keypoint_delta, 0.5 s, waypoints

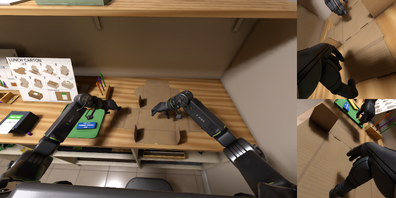R 72 570 343, 0 100 0, -97 0 23, 80, tips 13 -9 104, 17 88 105, 3 81 106, -11 73 103, -22 61 92. L -216 583 381, 2 99 16, -96 7 -28, 30, tips 13 -10 91, 13 -68 92, 5 -37 62, -8 -33 55, -18 -33 50. Base. Head 3 50. Camera 631, 0 77 64, 100 0 0

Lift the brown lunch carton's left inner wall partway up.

R500527501505501499496501501t499498500i501502500m500509499r501517499l498528493 L500520500497500497505499499t500501500i500500499m500500500r500500501l500500500 B500500500
